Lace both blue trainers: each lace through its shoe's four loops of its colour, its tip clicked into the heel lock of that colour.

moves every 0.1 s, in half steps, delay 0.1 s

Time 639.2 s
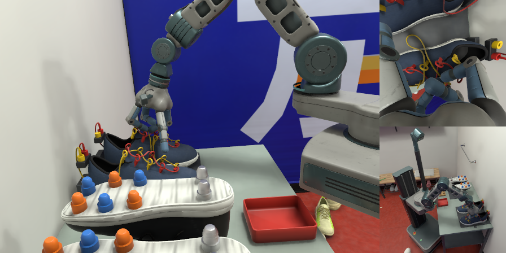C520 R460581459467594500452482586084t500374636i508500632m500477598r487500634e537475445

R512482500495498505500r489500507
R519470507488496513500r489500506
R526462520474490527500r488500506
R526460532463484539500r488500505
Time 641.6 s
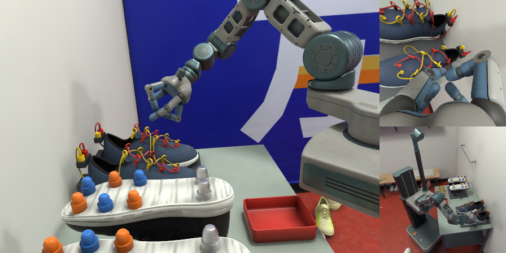C520 R466569469434560455442497581002t500499658i520500624m500520624r479500624e553485476

Rt500492500m500495502
Rt500474508m500495502
Rt500473508m500495501
Rt500473507m500495501
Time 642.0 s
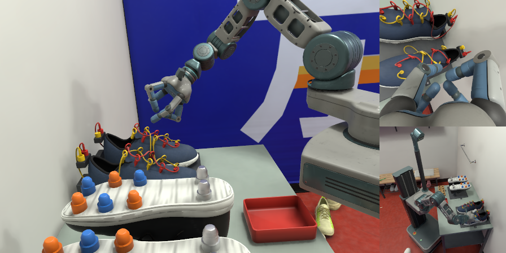C520 R466569469434560455442497581016t500478664i520500624m500514627r479500624e553485476

Rt500472503m500494500
Rt500472501m500494499
Rt500472499m500494498
Rt500473496m500493497
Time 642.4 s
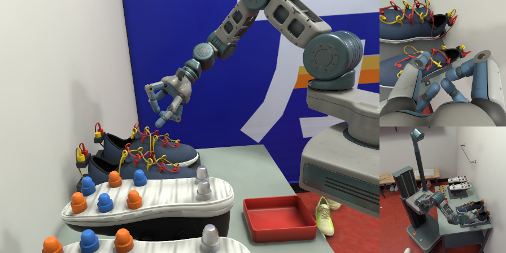C520 R466569469434560455442497581045t500443668i520500624m500507627r479500624e553485476

Rt500478495m500493496
Rt500483495m500493496
Rt500485494m500493495
Rt500493496m500494500
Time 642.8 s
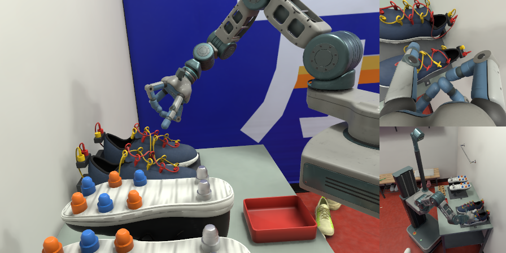C520 R466569469434560455442497581065t500415663i520500624m500499623r479500624e553485476

Rt500489494m500494495
Rt500481490m500494493
Rt500478488m500494492
Rt500480487m500494493
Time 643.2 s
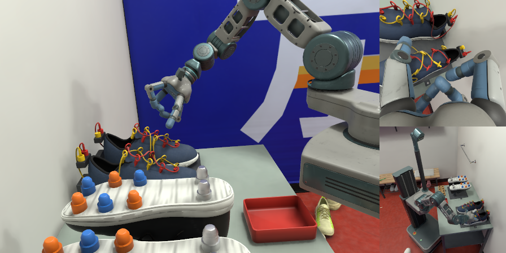C520 R466569469434560455442497581076t500397654i520500624m500492617r479500624e553485476

Rt500485488m500494494
Rt500486488m500495494
Rm500495494
Rm500495494
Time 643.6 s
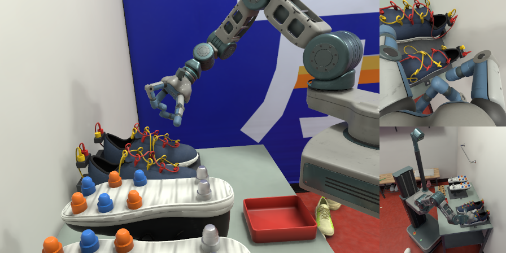C520 R466569469434560455442497581090t500377638i520500624m500485610r479500624e553485476

Rm500495494
Rm500495494
Rm500495494
Rm500497495
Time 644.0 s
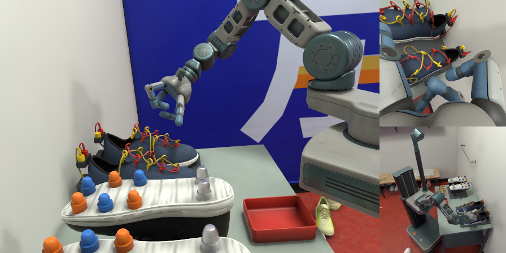C520 R466569469434560455442497581087t500374636i520500624m500479603r479500624e553485476

R498500498502500498500
R497502494507496495500m500499498
R496508487516492488500
R493516479529486478500
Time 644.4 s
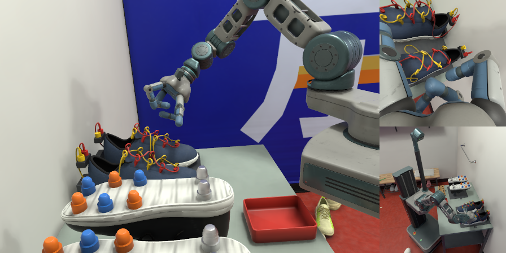C520 R466570468437564456440496580084t500374636i520500624m500477599r479500624e552484475

R490520470542482469500
R487522464551482464500
R489522464553484467500e467474413
R490522470546488474500
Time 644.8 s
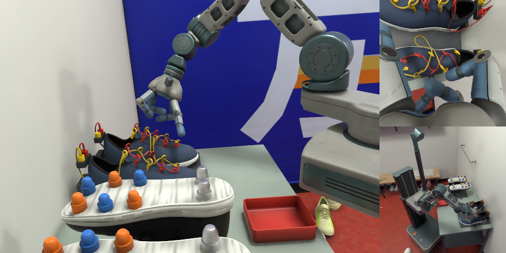C520 R464575462457586473429486569084t500374636i520500624m500476598r479500624e546478462

R490522481535492482500
R489524489520496488500
R491524493
R494520499
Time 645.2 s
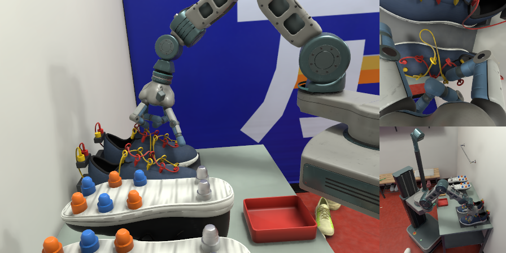C520 R462580459468594489423481561084t500374636i520500624m500476598r479500624e540477451

R496516499
R496510497
R498506498
hold
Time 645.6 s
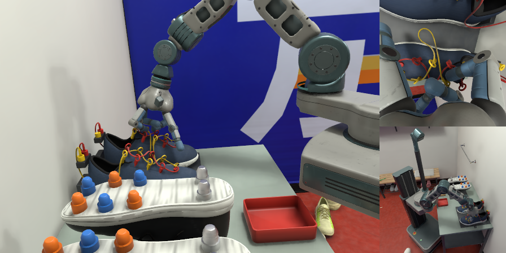C520 R462583459469594490423481562084t500374636i520500624m500476598r479500624e538479451

hold
Ri495500502r505500502
R500502500
hold
Rr501500501
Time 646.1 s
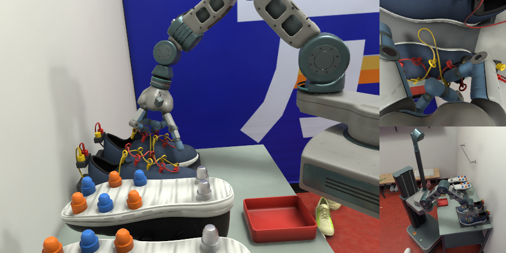C520 R461583459469594490423481562084t500374636i516500625m500476598r483500626e538479451

Ri500500502
R500500498502500500500i500500502r499500501
Ri500500503r498500501
hold
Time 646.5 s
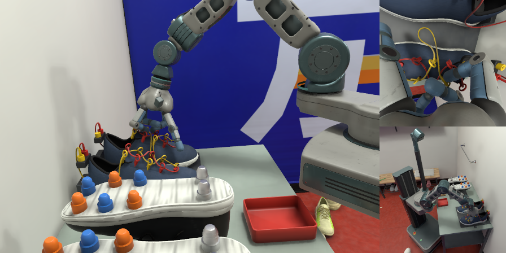C520 R461583459469594490423481561084t500374636i515500626m500476598r483500626e538479451

hold
R500502498503502496500
R500500498503506492500
R500500498504508488500
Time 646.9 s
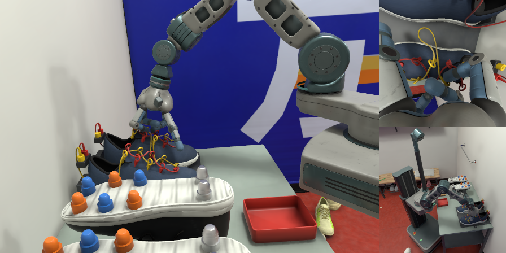C520 R461583459470595491424482562084t500374636i514500627m500476598r482500627e537479450

R500500500506508485500
R500500500506510483500
R498500500506512483500
R496502501504512484500
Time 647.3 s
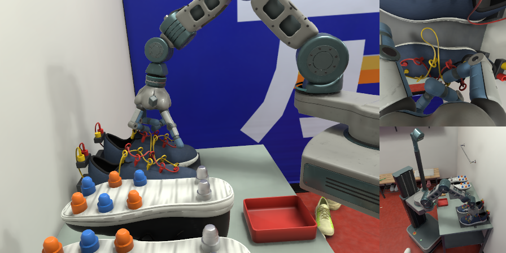C520 R462582459479598495425487565084t500374636i513500626m500476598r482500627e535479448

R496504501504510486500i503500504
R494506501503508490500
hold
hold
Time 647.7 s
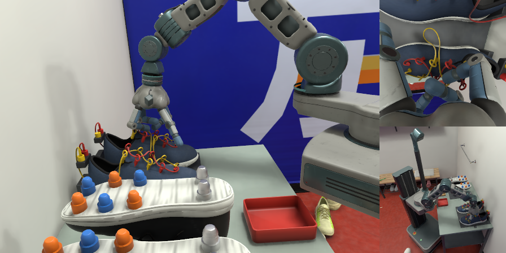C520 R463582459484599497427490567084t500374636i512500625m500476598r481500627e532480446

Ri495500501r505500502
hold
Ri495500501r505500502
Ri495500501r506500500
R499510508i495500501r506500498
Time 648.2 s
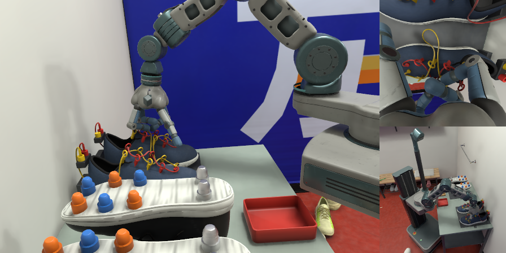C520 R462581458484599498427490567084t500374636i507500623m500476598r486500629e532480445

Ri495500501r507500497
Ri495500501r507500497
Ri495500500r507500496
Ri495500500r507500495
Ri495500500r508500494
hold
Ri495500500
R497510508
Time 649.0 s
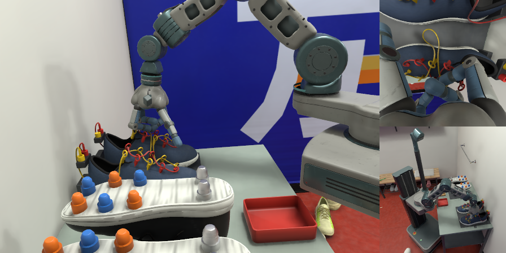C520 R462581458484599498427490568084t500374636i504500626m500476598r490500631e532480445

R497508506
R497502504
R500496502500502498500
R500486500500500500500i495500499
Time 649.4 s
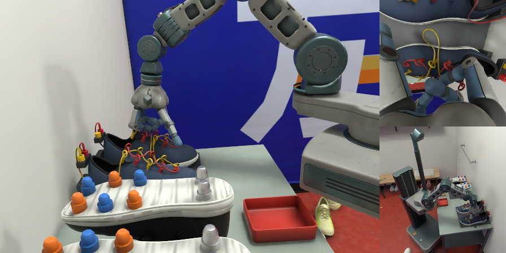C520 R462581458485599498427490568084t500374636i503500627m500476598r490500632e532480445

R504474499
R506468499498506502500
R512468500493526507500
R518468502488546513500
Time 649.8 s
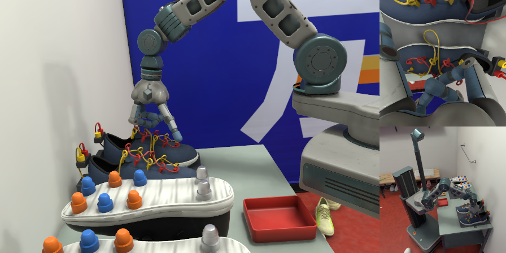C520 R463577458484599497428490569084t500374636i503500628m500476598r490500633e535477445

R524470501486558516500
R524472501485562518500
R520476501488554517500
R514482500492540513500
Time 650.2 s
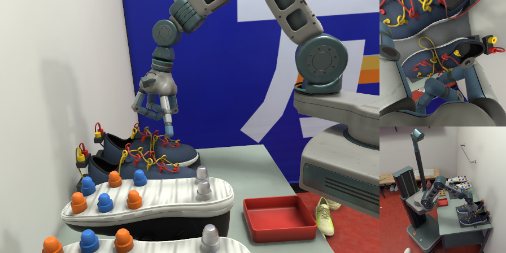C520 R467570458472596497461491592084t500374636i502500628m500476598r490500633e545471444

R508492501497520508500
R502498500500506502500
hold
hold
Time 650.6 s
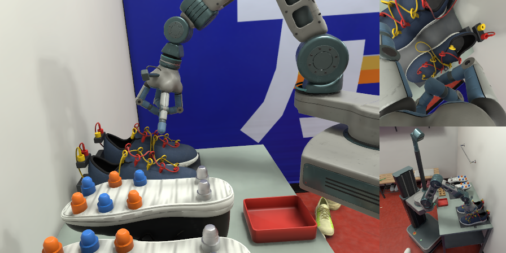C520 R469568458465594500480493598084t500374636i502500628m500476598r490500633e550468443

Rt500537524i519500500m500522518r491500494
Rt500581533i518500496m500544529
Rt500614518m500540525
Rt500583502i507500497m500526511r495500497
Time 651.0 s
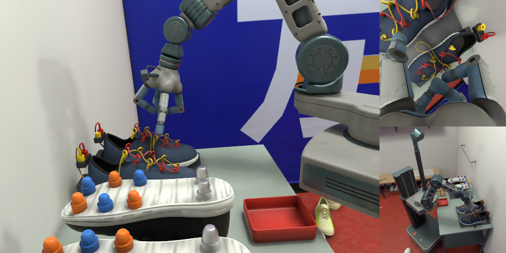C520 R469568458466594500480493598065t500409659i514500628m500493614r485500628e550468443

Rm500510501r497500497
Rt500514495m500505499r498500498
Rt500510495
Rt500508496
